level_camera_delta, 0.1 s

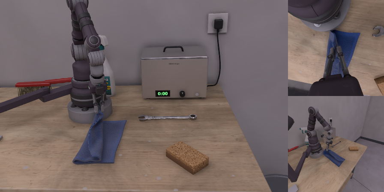R -171 409 821, -9 98 20, 93 2 35, 4. Camera 497, -2 41 91, 100 5 0

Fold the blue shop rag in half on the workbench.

R536523516504475500496
